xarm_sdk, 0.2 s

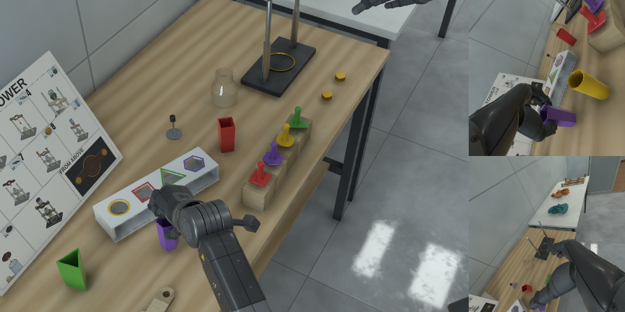R 382 -303 1201, 76 16 -62, 3 -98 -22, 96, tips 15 -12 123, 21 106 124, 4 106 125, -13 107 122, -28 104 102. L 629 65 847, 42 6 -91, -53 83 -19, 32, tips 15 -22 124, 24 -69 126, 7 -69 125, -10 -40 61, -21 -39 55. Base. Camera 237 695 1800, 26 -64 -72, -93 -38 1
right.set_servo_cartesian([382.1, -303.5, 1201.1, -160.9, -48.6, -13.1])
right.set_gripper_position(850)
right.move_thumb(14.9, -12.0, 123.1)
right.move_index(21.1, 105.6, 124.2)
right.move_middle(3.9, 106.3, 125.3)
right.move_ring(-12.6, 106.7, 121.6)
right.move_little(-28.2, 104.4, 102.2)
left.set_servo_cartesian([629.2, 65.4, 846.7, -168.1, 22.1, -142.9])
left.set_gripper_position(284)
left.move_thumb(15.5, -22.3, 124.2)
left.move_index(23.8, -69.3, 125.5)
left.move_middle(6.7, -69.5, 125.4)
left.move_ring(-9.9, -40.4, 60.9)
left.move_little(-20.6, -39.3, 54.8)
base.move(0.0, 0.0, 0.0)

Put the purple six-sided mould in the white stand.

right.set_servo_cartesian([381.8, -303.5, 1201.2, -160.9, -48.7, -13.0])
left.set_servo_cartesian([629.3, 65.7, 869.8, -168.1, 22.1, -142.9])
left.set_gripper_position(150)
left.move_thumb(16.8, -39.2, 120.8)
left.move_index(22.7, -59.8, 123.5)
left.move_middle(6.3, -61.1, 123.0)
left.move_ring(-9.9, -40.4, 58.4)
left.move_little(-20.7, -39.3, 53.3)
